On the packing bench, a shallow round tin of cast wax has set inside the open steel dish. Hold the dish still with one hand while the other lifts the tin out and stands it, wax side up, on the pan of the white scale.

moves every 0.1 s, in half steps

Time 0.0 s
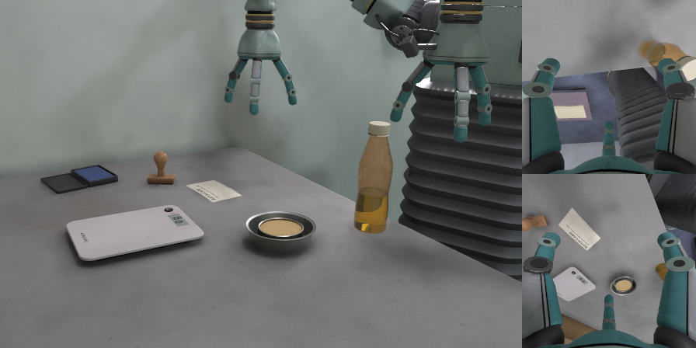C518 R501548521500600500581500441142t500418647i571541647m429541647e516461584 L576542447500600500419500559142t500582647i571459647m429459647e642492426

R503496501 L503498501
Re493512498
Re485526506
R503498501e479540512
Re475548514
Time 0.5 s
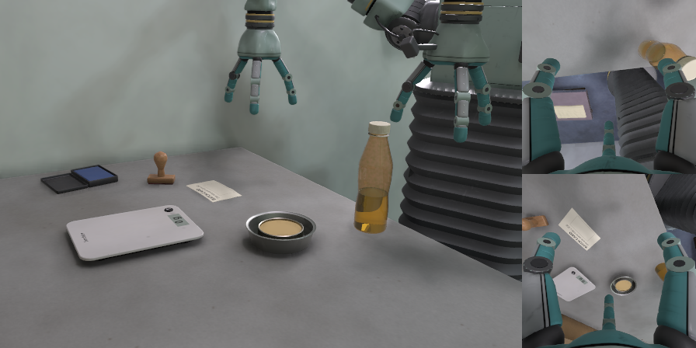C518 R501548521500600500581500441142t500418647i571541647m429541647e515464586 L576542447500600500419500559142t500582647i571459647m429459647e642492426

R503498501t500504500i497498500m503498500e478548515 Lt500496500i496502500m504502500
R499502509498496501500t500512500i490494500m510494500 L500498496501500502500t500488500i489506500m511506500
R494508517498490501500i490494500m510494500 L496498491502500506500t500488500i490506500m510506500
R488514529497484503500t500509499i491495499m509495499 L490498485505500507500t500490500i491505500m509506500
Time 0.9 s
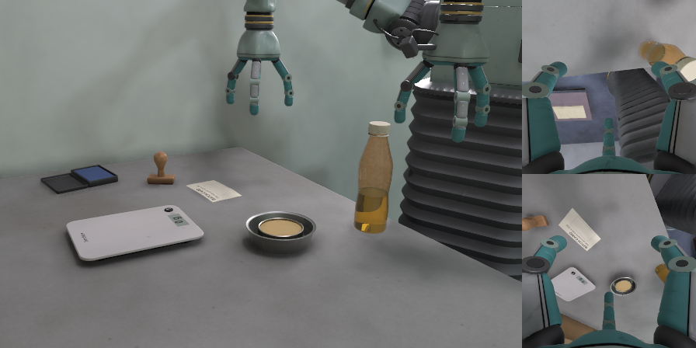C518 R501549522500600499582499443127t500429647i562536647m438536647e512470589 L575542447499600500419499559127t500571647i562464647m438464647e642492426

R484518536495478504500t500506500i491495500m509495500 L484500481506500509500t500494500i491506500m509506500
R481520544493472505500t500506500i490495500m510495500 L478502476508500510500t500495500i490506500m510505500
R478522549492468507500t500506500i490494500m510494500 L475502473509500512500t500495500i491505500m510505500
R475524553490464508500t500507500i490494500m510494500 L469504471509500512500t500494500i490505500m510505500
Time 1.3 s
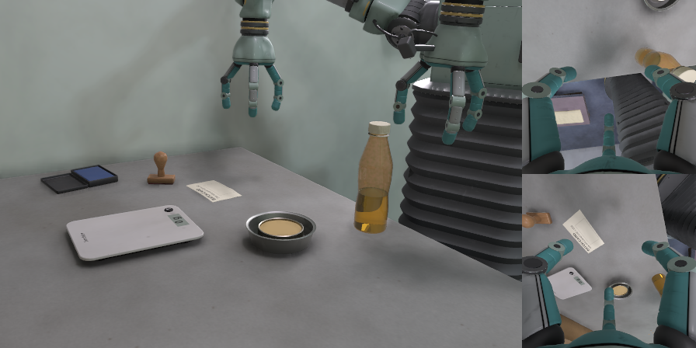C518 R497553528498600496589500455104t500437647i551529647m449529647e512475597 L571542443494600505419493559104t500564647i551471647m450471647e643494425

R475526553491462510500t500507500i496498500m504498500 L467506470507502512500t500492500i490506500m510506500
R475528553489462511500t500508500i496498500m504498500 L464508473507502512500t500492500i490506500m510506500
R475528553490462513500t500508500i497498500m503498500 L463510476506502510500t500491500i490506500m510506500
R477528550492462514500t500500501i495497500m505497500 L464512480506500510500t500492500i490506500m510506500
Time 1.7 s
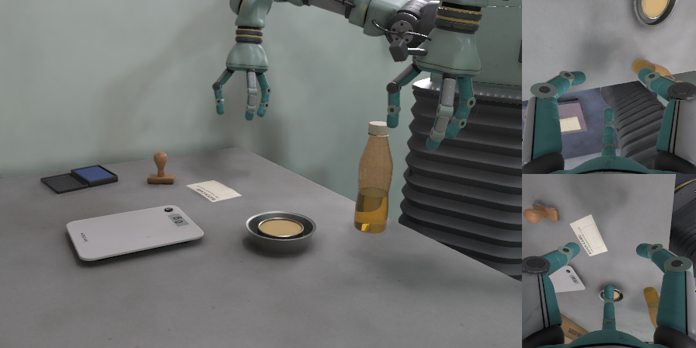C518 R493557536494599489597503475089t500446647i544526647m455526647e514486610 L565544439488599509420485559080t500554647i539478647m461478647e641497425

R480526547494464513500t500497500i499500500m501500500 L463514482506500510500t500492500i489506500m511506500
R481526540494464513500t500503500i500500499m500500499e514566546 L464516486508500510500t500489500i489506500m511506500
R483524534496464512500t500504500i501500500m499500500e514536535 L464518486509500512500t500488500i489506500m511507500
R486524529498464511500t500505500e514504525 L464520490509500512500t500488500i489507500m511507500
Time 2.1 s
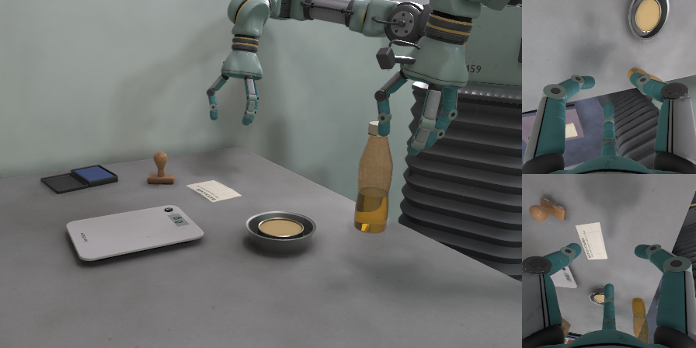C518 R489562542490598483599509495085t500448647i543525646m457525646e516496619 L558546436483598513421479558052t500541647i526485647m474485647e638501427

R487522527500462511500t500509499i487493499m513493499 L463524493507500512500t500487500i495503500m505503500
R491522516502462510500t500519497i474485494m526485494 L463526497506500510500t500487499i495503499m505503499
R491518506504462509500t500499500i502501500m498501500 L462528502506500510500t500487499
R499516492507464508500 L465526505506502510500t500492497i487508495m513507495
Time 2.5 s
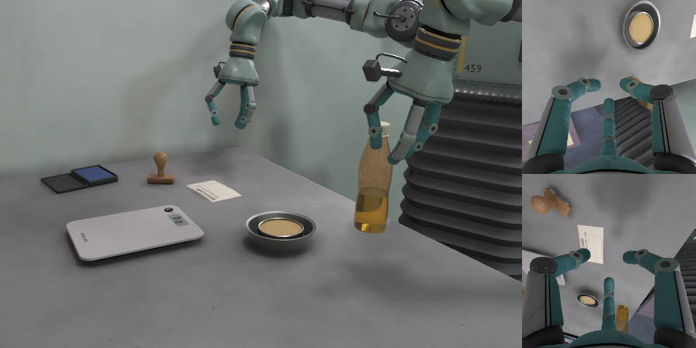C518 R486566545488598482598515516053t500461646i528516644m472516644e518494621 L552551435478596518423472557030t500525646i519489647m481489647e635506428

R503514480509466505500 L470526505506500510500t500497500i498501500m501500500
R506512472508470503500i507504500m493504500 L476522505506500510500t500494498i493504497m507504497
R509508468507474502500 L479520506506500509500t500502501i505497502m495497502
R513506463507478502500 L481520507506500509500t500500502
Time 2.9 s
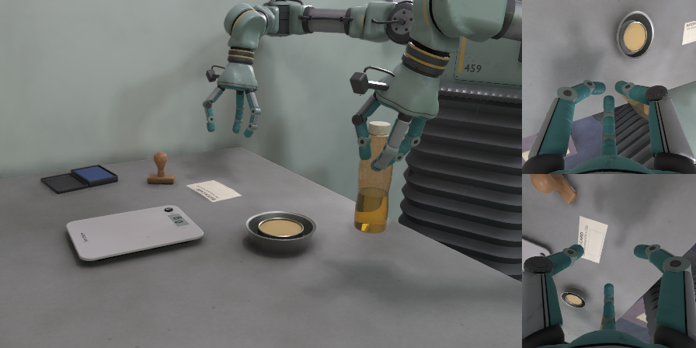C518 R486569540489598484592516536083t500451647i543525646m457525646e514517616 L546556436472594521425465556020t500520645i514492645m486492645e632511430

R517504457509478501500 L481518507505500507500t500502502
R522506442511474500500 L481520507506500509500m498499501
R526506423513470499500 L480526508506500509500
R530508402514466497500 L476532509506502510500
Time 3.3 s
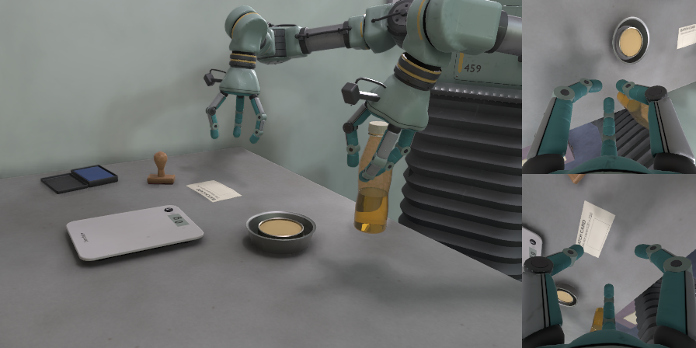C518 R489571531492599489586513550083t500451647i543525646m457525646e509529602 L542559438468592524427460555025t500521647i518490646m482490647e631516431

R536506385516462496500 L475536512508502510500
R541504374517460495500 L474538515509502512500
R543502367517460495500 L475538514509500512500
R546502364517460495500 L478538515507500512500
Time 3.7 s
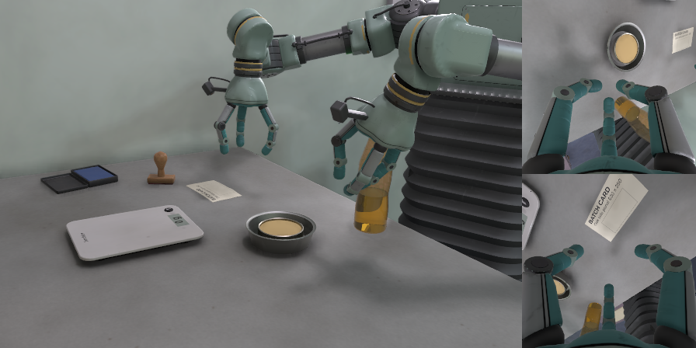C518 R495572514496600496575505566083t500451647i543525646m457525646e505531583 L538565440464589529429454554025t500521647i518490646m482490647e629520433

R547502361515460494500 L478538515507500512500
R547502363515460494500 L481538516507500512500
R546502364512462493500 L481538516509500512500
R545502368512462493500 L482538515509500512500e488546520
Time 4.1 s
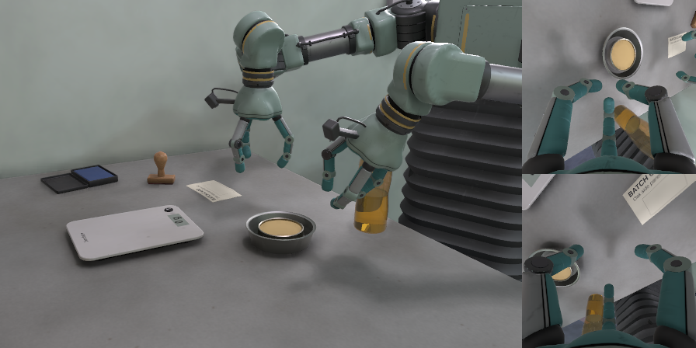C518 R502573491500600505558496581083t500451647i543525646m457525646e505529557 L534572442458585532432447552025t500521647i518490646m482490647e628527435

R544502376510462494500e531466355 L484538515508500510500e489544521
R542502383509460494500e536456366 L488536513506500510500
R538500393507460495500e539448380 L490532513506500510500
R534500405504460494500e542454393 L491528510506500510500
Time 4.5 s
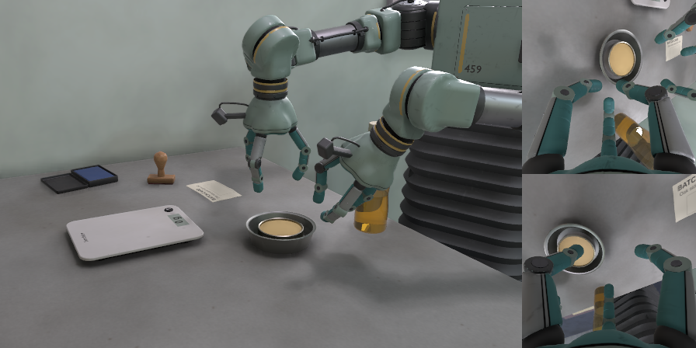C518 R508574472502599511539489591083t500451647i543525646m457525646e510523535 L531578444454581536436441549025t500521647i518490646m482490647e628534437

R531500419503462497500 L493524509506500510500
R525500437501466497500 L495520509506500509500
R519500454499470498500 L497516508505500507500
R512500471499478498500
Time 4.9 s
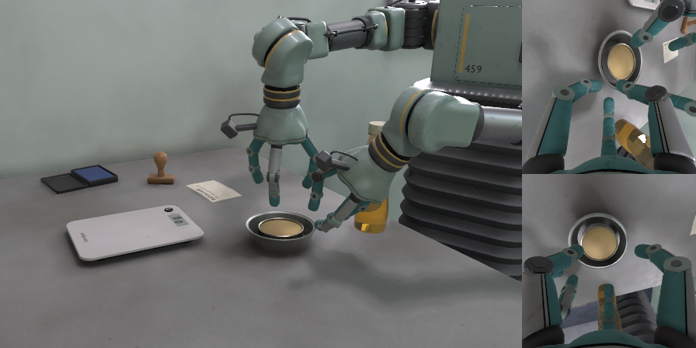C518 R512575460502599513519487597083t500451647i543525646m457525646e516518523 L529582445450577539439437547025t500521647i518490646m482490647e628538439

hold
hold
R504498500498498501500 L503498501
hold
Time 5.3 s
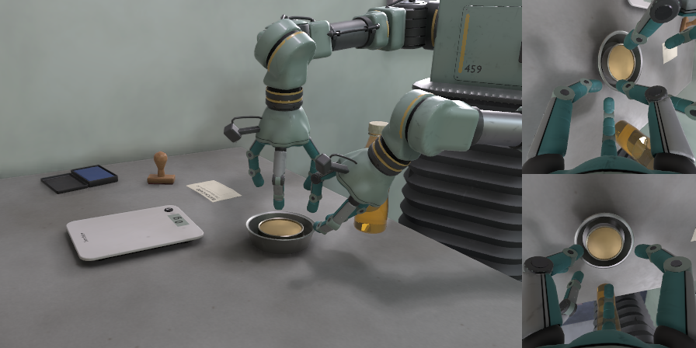C518 R512575458502599513514487598083t500451647i543525646m457525646e517518521 L529583446449577539439436547025t500521647i518490646m482490647e628539439

R503498501
Rt500503500i497498500m503498500 L503498503t500497500i498501500m502501500
R503502501i496498500m504498500 L500506504t500496498i496502498m504502498
R503510501i498499500m502499500 L497516508t500498500i498501500m502501500
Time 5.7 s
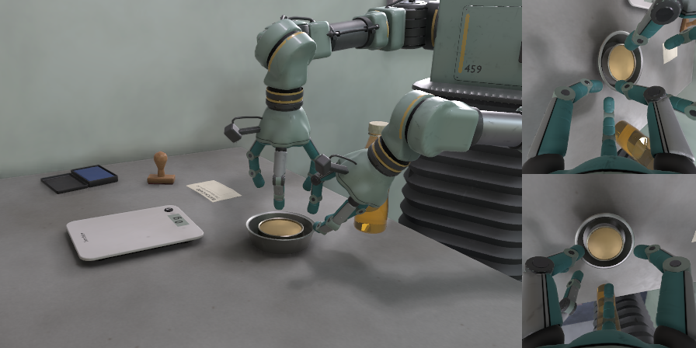C518 R512575458502599513513487598079t500453647i541524646m459524646e517518521 L529583446449577539439436547021t500518646i516491646m484491646e628539439

R503516501t500503500i496498500m504498500 L493526509501502502500t500497499i497502499m503502499
R503522501t500501500i499500500m501500500 L491530510i497501499m503502499
R503522501 L489532511t500501501i501500501m499500501
R503524501 L491530510t500498501i499500501m501501501
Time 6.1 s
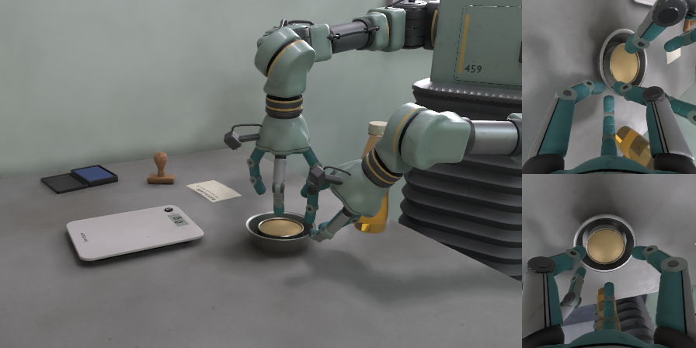C518 R512579458502599513514487598075t500454647i539523646m461523646e517520521 L527588447449576540440435547016t500516646i514492645m486492646e625541442

R503524501i501500500m499500500 L493524509t500496501i498501501m502501501
R503524501 L497518508t500495500i496502500m504502500
R503520501 L500510504t500494500i496502500m505503500
R503516501 Lt500494500i496502500m505503500
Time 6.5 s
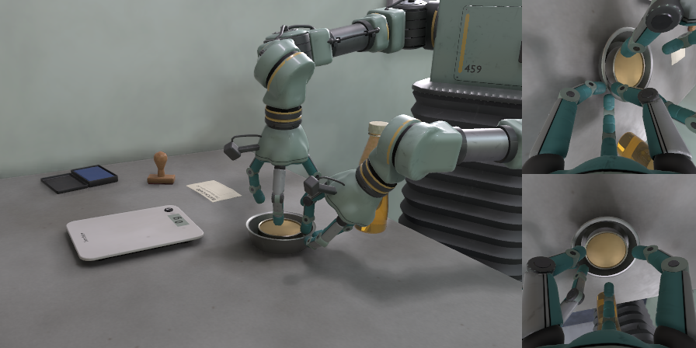C518 R512583458502599513514487598076t500454647i540523646m460523646e518523521 L525592448449576540440435547009t500512647i511493646m489494647e623542444

R503510501 Lt500499500i496502500m505503500
Li496503500m501500500
Li496503500
Li495503500
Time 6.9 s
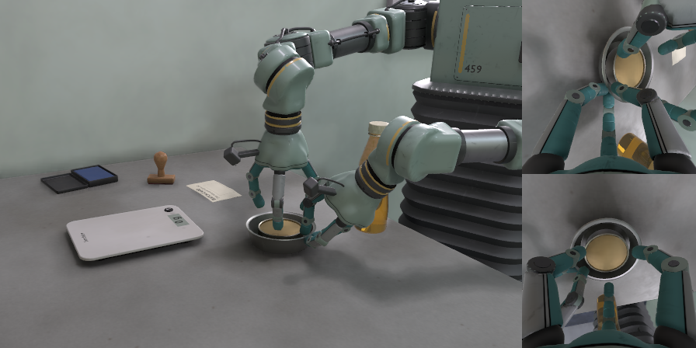C518 R512585458502599513514487598076t500454647i540523646m460523646e518524521 L525592448449576540440435547005t500512648i507495648m491494647e623542444

Lt500494498i497502498m505503498
Lt500493497i497503497m506504497
hold
Lt500495497
R505494502 L505494502
L508492503
hold
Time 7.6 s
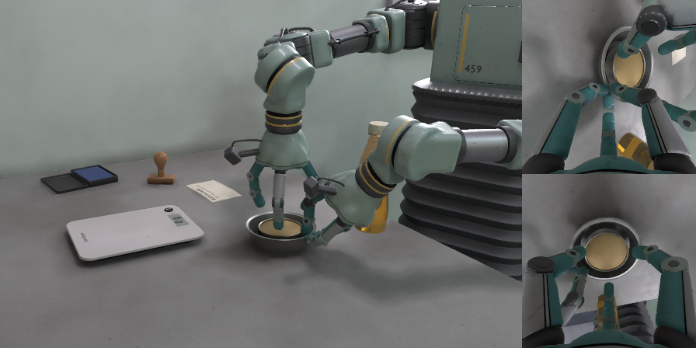C518 R512584458502599513513487598076t500454647i540523646m460523646e518524521 L526592448449576540440436547003t500511647i507495647m493495647e624542444

hold
hold
hold
R503506503
R503518503
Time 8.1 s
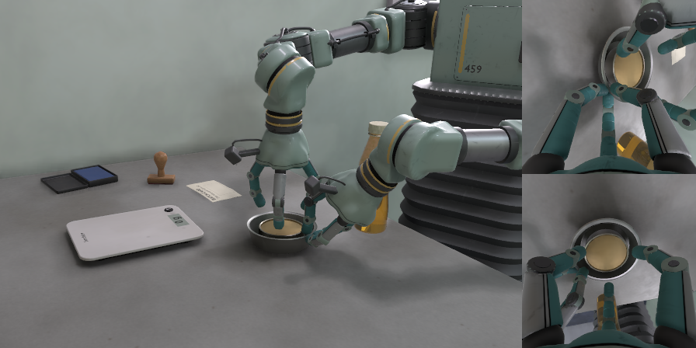C518 R512584458502599513514487598076t500454647i540523646m460523646e518524521 L526592448449576540440436547003t500511647i507495647m493495647e624542444

R503528503
R504530500502500499500
R504526500 Li497505497
R504520500
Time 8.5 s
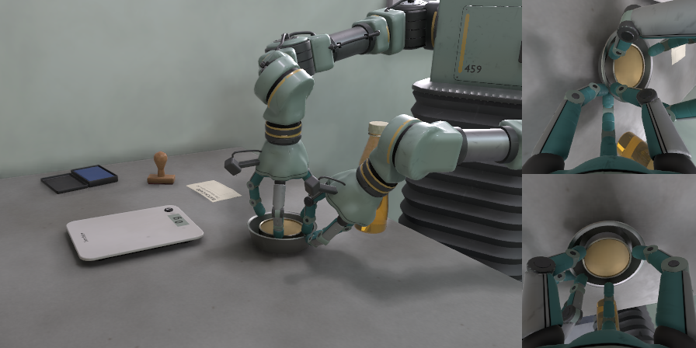C518 R513589458502599513513487598076t500454647i540523646m460523646e519527521 L526592448449576540440436547003t500511647i507495647m493495647e624542444

R503512501
hold
hold
Ri496498500m504498500
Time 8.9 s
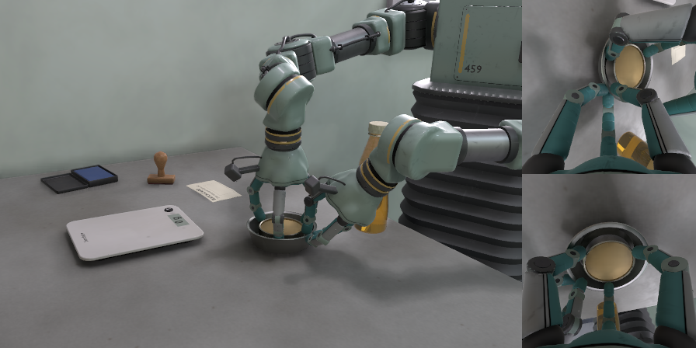C518 R513591458502599513513486598075t500455647i540523646m460523646e519528520 L526592448449576540440436547003t500511647i507495646m494495647e624542444

hold
Ri496498500m504498500
Ri496498500m504498500
Ri496497500m504497500
Ri496497500m504497500
Rt500501500i499499500m500499500
Rt500508498i492495498m508495498
Rt500515497i483490495m517490495
Rt500520496i476486492m524486492
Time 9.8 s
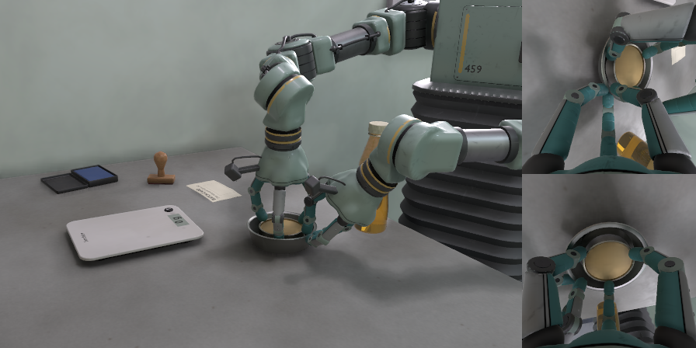C518 R513591458502599514514486598068t500456646i535521647m464521647e519527520 L526592448449576540440435547003t500511647i507495647m494495647e624542444

hold
Rt500518496
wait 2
R501492502
R499486503
R497476503
R494464502
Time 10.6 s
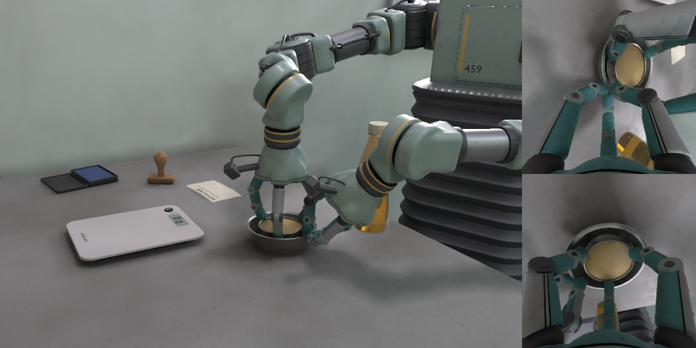C518 R512590458502599514513486598068t500457646i535521647m464521647e519527521 L526592448449576540440435547003t500511647i507495646m494495647e624542444

R496454501
R497446503
R495446504
R490450508
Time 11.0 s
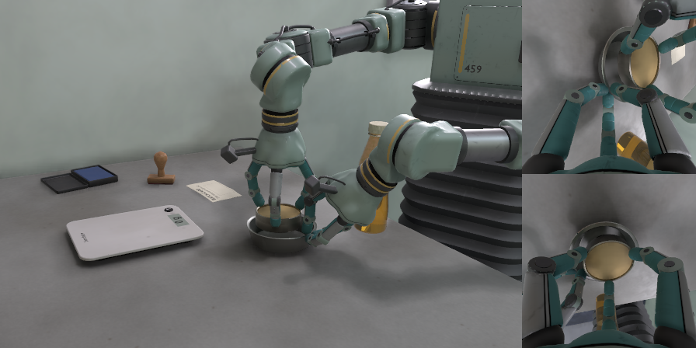C518 R511582458502599513513486598068t500457646i535521647m464521647e517521521 L526592448449576540440435547003t500511647i507495646m494495647e624542444

R482458509500496500500
R472460511501490502500
R463466510501478502500
R459472510501468502500
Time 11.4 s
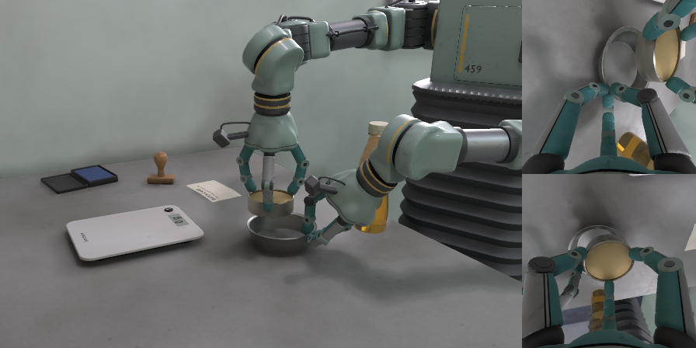C518 R506576460501599514507486599068t500457646i535521647m464521647e516516522 L526592448449576540440435547003t500511647i507495646m494495647e624542444

R456480509500458500500
R454484507500452500500
R451488506499448503500
R451492506499448503500e504496494 Lt500496499m505504497
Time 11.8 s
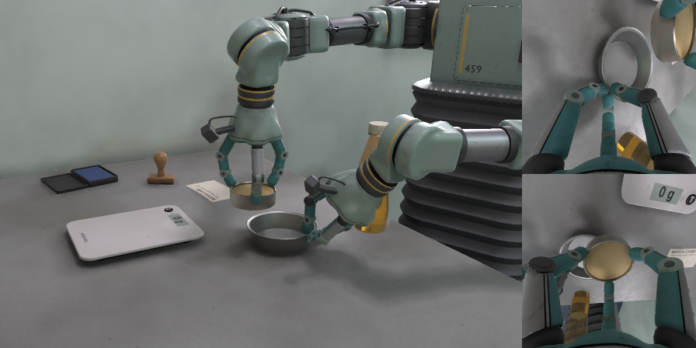C518 R499575461498599514484486598068t500457646i535521647m464521647e516514522 L526592448449576540440435547003t500511647i507495646m494495647e624542444

R451494506499448503500
R452496508501450502500 Lm504504497
R452496508501450502500 Lt500495498i496502498m503503498
R452494508501448502500
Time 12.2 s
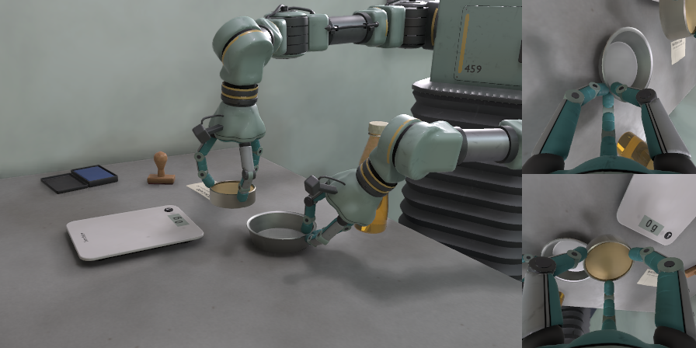C518 R490574462493599512457486589068t500457646i535521647m464521647e515513523 L526592448449576540440435547003t500511648i507496646m494495646e624542444

R452494510501448502500 Lm504504498
R452496510501448502500
R452496510501448502500 Lt500496498
R452498510499448503500
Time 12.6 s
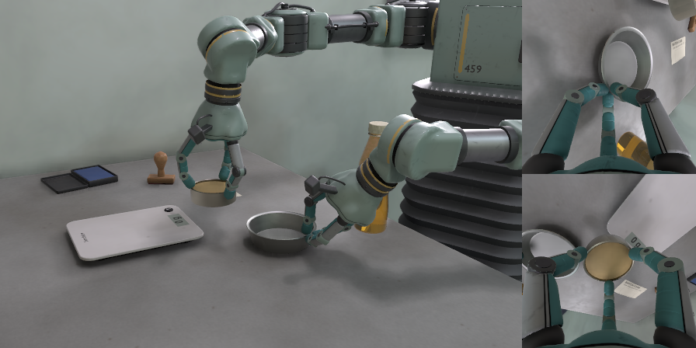C518 R481574463489599510433486573068t500457646i535521647m464521647e515512523 L526592448449576540440435547003t500511648i507495646m494495647e624542444

R453500512499450503500
R453502512500450500500
R453504512500450500500
R455504511501448502500
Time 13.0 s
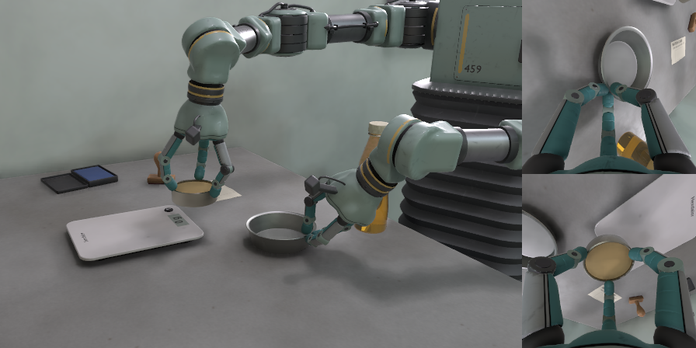C518 R473575464487599506415486551068t500457646i535521647m464521647e515512523 L526592448449576540440435547003t500511647i507495646m494495647e624542444

R459508510501448502500
R465512509501448502500
R471518509501448502500
R480520508499448503500
